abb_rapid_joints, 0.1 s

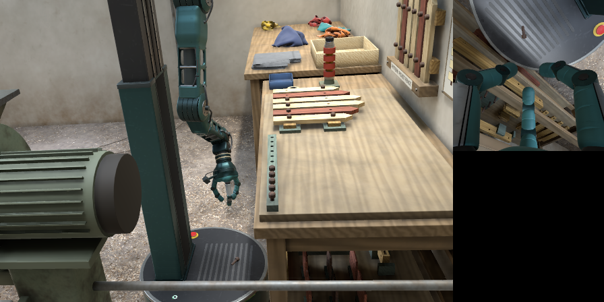R joints -76 -22 75 -19 -89 -24, 122 24 542, 0 0 -100, -28 96 0, 35, tips 0 -26 153, 22 13 152, -22 13 153. Torso joints 652. Base. Camera 347 -1400 1401, -13 90 -42, 99 11 -9
MoveAbsJ [-76.2,-21.9,75.3,-18.8,-89.3,-24.0], vmax, fine, tool0;
g_MoveTo 34.5;
Set_thumb [0.0,-25.7,152.7];
Set_index [21.8,12.6,152.3];
Set_middle [-22.3,12.9,152.6];
Set_torso [651.9];
Set_base [0.0,0.0,0.0];

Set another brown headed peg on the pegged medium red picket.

MoveAbsJ [-75.8,-22.4,74.8,-20.4,-87.7,-25.8], vmax, fine, tool0;
g_MoveTo 34.6;
Set_thumb [0.0,-25.8,152.7];
Set_index [21.6,13.1,152.2];
Set_middle [-22.0,13.1,152.6];
Set_base [0.3,0.0,0.0];
